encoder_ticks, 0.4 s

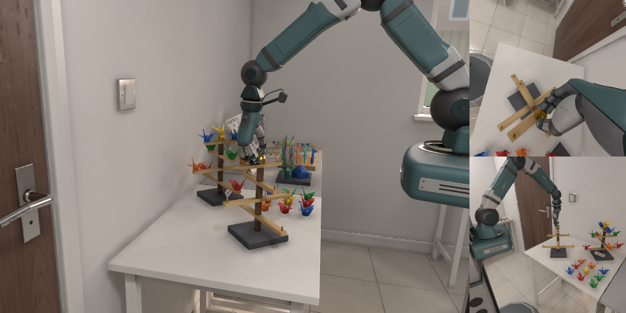R joints -10 32 99 46 -62, 543 62 265, -15 -57 -81, 28 76 -58, 18, tips 14 29 124, 24 61 125, 7 64 125. Torso joints 715. Base. Camera 108 1005 506, 47 -85 -23, -87 -49 3
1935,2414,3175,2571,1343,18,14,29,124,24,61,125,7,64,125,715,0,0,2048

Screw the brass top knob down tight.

1985,2411,3178,2536,1918,2,16,40,121,23,58,125,6,58,123,715,0,0,2048
